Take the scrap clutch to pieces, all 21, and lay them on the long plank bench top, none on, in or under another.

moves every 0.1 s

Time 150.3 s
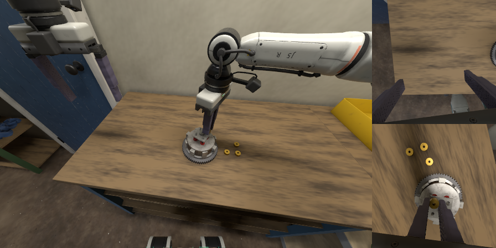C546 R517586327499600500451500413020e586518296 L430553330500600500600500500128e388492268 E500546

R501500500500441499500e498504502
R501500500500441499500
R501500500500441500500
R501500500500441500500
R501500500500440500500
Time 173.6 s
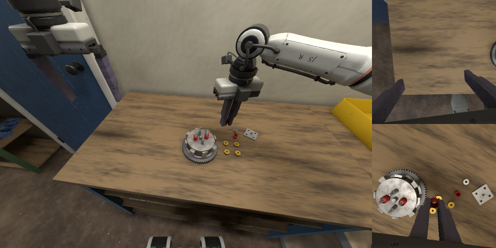C546 R537587336500600499599501517016e597526292 L430553330500600500600500500128e387492268 E500546

R522536516e509512496
R513541509e507515497
R507540505
R502535502
R500529501
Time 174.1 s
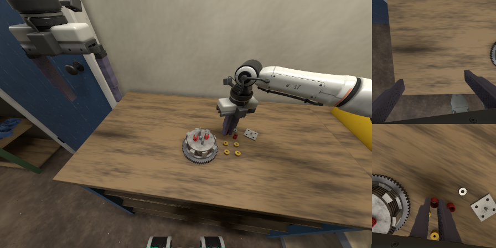C546 R542607340500600500599500517016e599535291 L430553330500600500600500500128e387492268 E500546

R499520500
R500511500500500500510
R500505499
hold
hold
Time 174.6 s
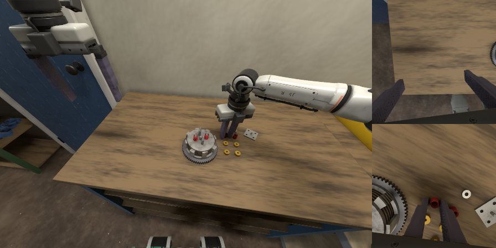C546 R542612340500600500599500517026e599537291 L430554330500600500600500500128e387492268 E500546

hold
hold
R500486501
R500472500
R498461499500502500500
R495457498500506500500
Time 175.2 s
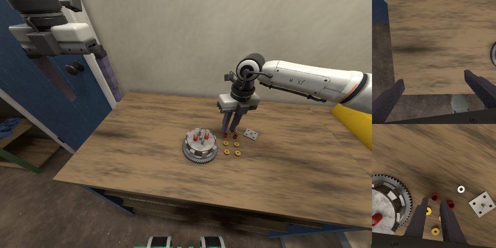C546 R542599340500600500599500514026e599533291 L430553330500600500600500500128e387492268 E500546

R486456495500516500500
R477461491500527500500
R468471487500538500500e481480508
R462482484499546500500e478483509
R460492484499549500500e475488510
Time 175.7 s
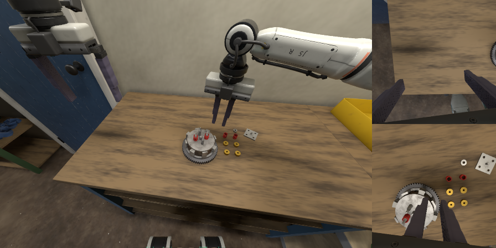C546 R526583333500600500588500452026e592523295 L430553330500600500600500500128e388492268 E500546

R459498484500550500500
R459500484500550501500
R461499485500547501500
R470500488500538500500
R479500491500527500500
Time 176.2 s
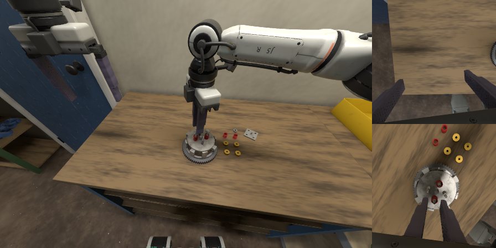C546 R507583326501600500525500403026e577519299 L430553330500600500600500500128e388492268 E500546

R489500496500514501500
R497500499
R500500500500501501500
hold
hold
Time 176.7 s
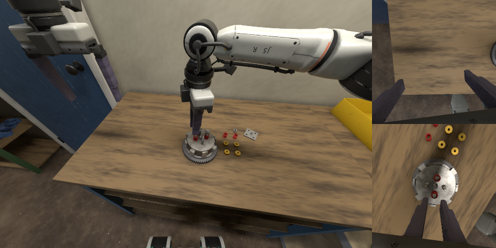C546 R505582325500600500517500401026e576518300 L430553330500600500600500500128e388492268 E500546

R501517500
R501533500
R500533500
R500522500
R500511500
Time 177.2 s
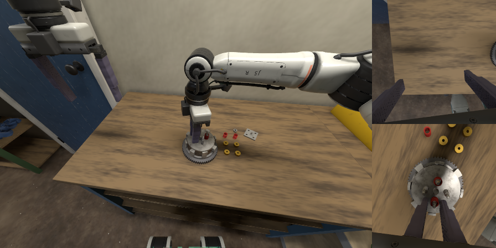C546 R505595325500600500517500401026e576524301 L430553330500600500600500500128e388492268 E500546

hold
hold
R500500500500500500474
hold
hold
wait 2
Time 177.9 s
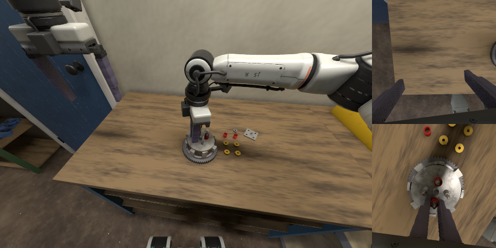C546 R505596325500600500517500401016e576525301 L430553330500600500600500500128e388492268 E500546

hold
R500498500
R500490500
R500480500
R500472500e499483497
R500470500
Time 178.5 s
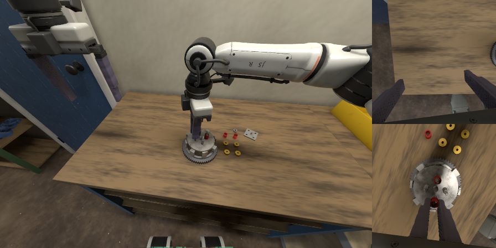C546 R505588325499600500517500401016e576521300 L430553330500600500600500500128e387492268 E500546

R500481500
R500494500
hold
hold
R514498498
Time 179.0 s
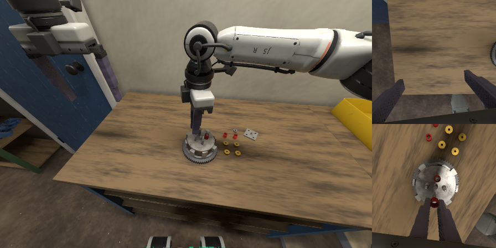C546 R505583325500600500517500401016e576518299 L430553330500600500600500500128e388492268 E500546

R530497495
R544497493
R553499492
R557500491
R557502490
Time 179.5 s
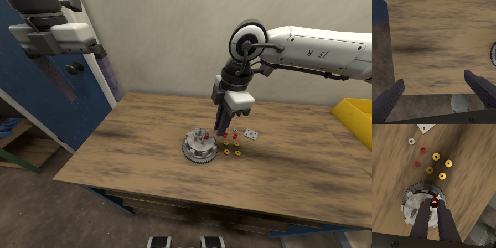C546 R529582321499600501517501401016e598520290 L430553330500600500600500500128e387492268 E500546

R555507491e542506470
R553513491
R546522493
R538531494500500499500
R525538496
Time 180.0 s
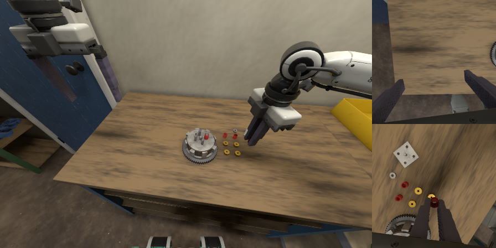C546 R555592317499600500517500401016e618527274 L430554330500600500600500500128e387492268 E500546

R514541498500500499500
R507539499
R503533500
R500523500
R499513501500500500510
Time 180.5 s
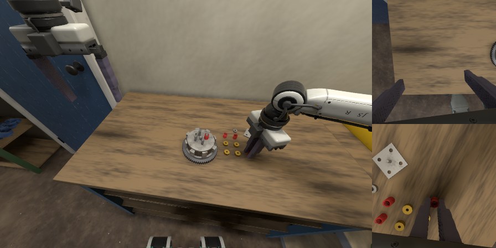C546 R559611316500600500517500401016e620534272 L430554330500600500600500500128e387492268 E500546

hold
R500501500
hold
hold
hold
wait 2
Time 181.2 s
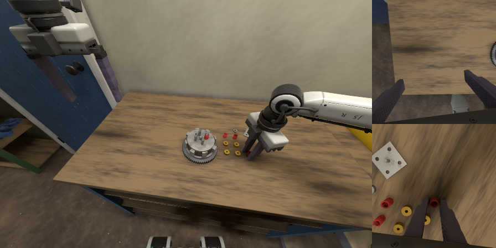C546 R559612316500600500517500401026e619535273 L430554330500600500600500500128e387492268 E500546

R500485500e500491499
R499470500e501485498
R497458501
R493453502500500500500
R481455505
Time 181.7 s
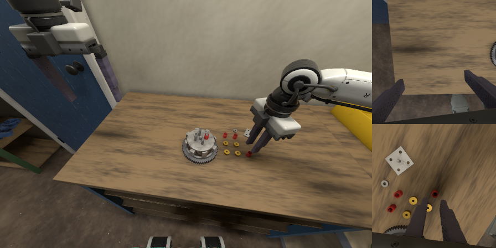C546 R558595317500600500517500401026e619528273 L430553330500600500600500500128e387492268 E500546

R468461508
R457474511
R450486514e461486533
R445495515e456488532
R445499515
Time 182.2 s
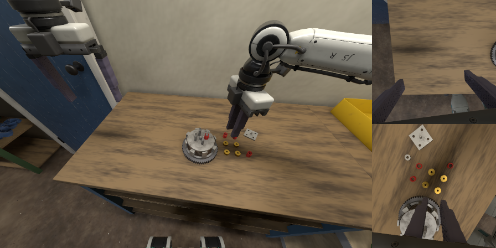C546 R534583323501600500517500401026e600519289 L430554330500600500600500500128e388492268 E500546

R454500512
R465500510
R481501506
R494501502
R500500500
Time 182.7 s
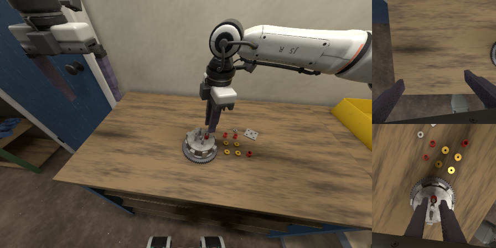C546 R519583327501600500517500401026e586519296 L430553330500600500600500500128e388492268 E500546

hold
R500503500
R500517500
R501531500
R501530500
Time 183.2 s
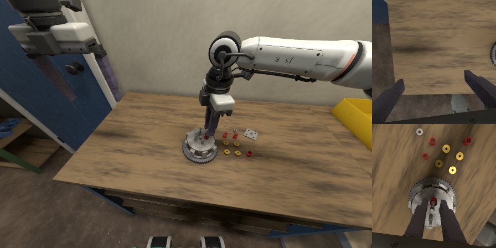C546 R519589327500600500517500401026e587522297 L430553330500600500600500500128e388492268 E500546

R500522500
R500511500
hold
hold
R500500500500500500474
hold
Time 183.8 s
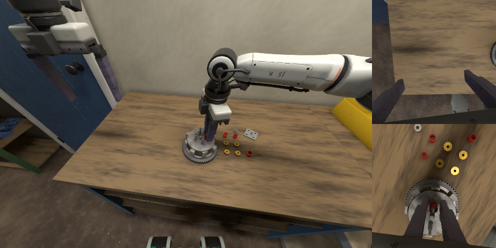C546 R519595327500600500517500401026e587525297 L430553330500600500600500500128e388492268 E500546

hold
hold
hold
hold
R500498500
R500490500
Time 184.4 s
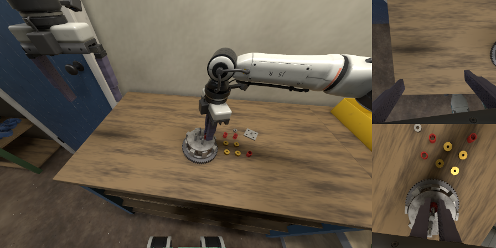C546 R519595327500600500517500401016e587525297 L430553330500600500600500500128e388492268 E500546

R500481500
R500473500
R500470500
R500480500
hold
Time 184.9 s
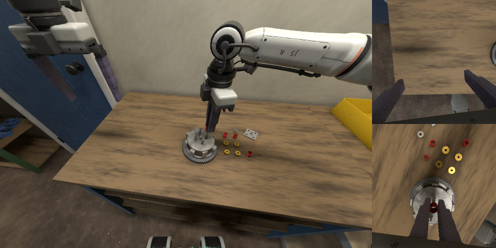C546 R519583327500600500517500401016e587519296 L430553330500600500600500500128e388492268 E500546

hold
hold
R515499500
R532497500e527499487
R547497501500500501500e537500480
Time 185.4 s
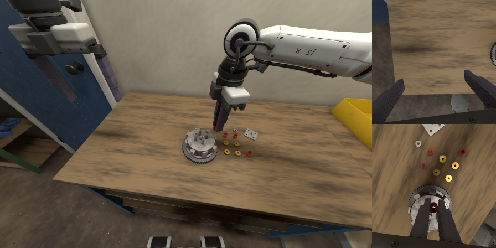C546 R528582327500600500517500401016e592520293 L430553330500600500600500500128e387492268 E500546

R556500501e541503475
R559504500
R557509500
R550520500
R541531501
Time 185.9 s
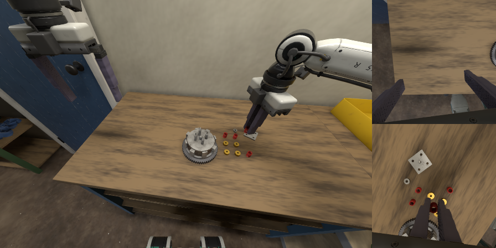C546 R557588328499600500517500401016e613524279 L430553330500600500600500500128e387492268 E500546

R528540501
R516544501
R507541500
R501535500e500510501
R500524500
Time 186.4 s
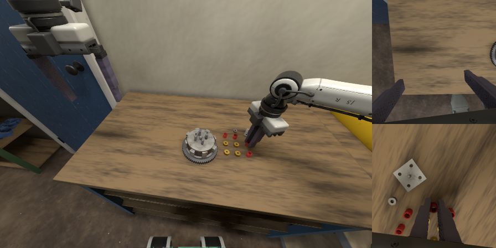C546 R564610327500600500517500401016e617533275 L430554330500600500600500500128e387493268 E500546

R500513501501500500510
R500506500
hold
hold
hold
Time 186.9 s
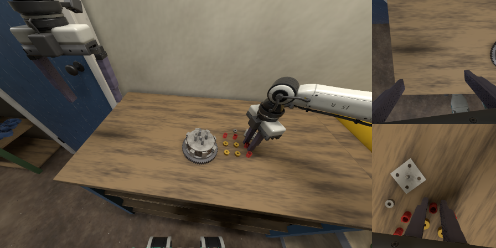C546 R564613328500600500517500401026e617535275 L430554330500600500600500500128e387492268 E500546

hold
hold
hold
R500486500
R499471500
R497460500500501500500
